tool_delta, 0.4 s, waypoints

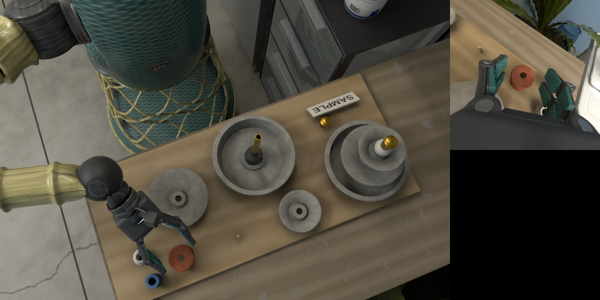R -118 907 21, 54 63 -56, -72 0 -70, 73. Camera 1800, 0 97 26, 100 0 0

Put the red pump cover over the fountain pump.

R488502544
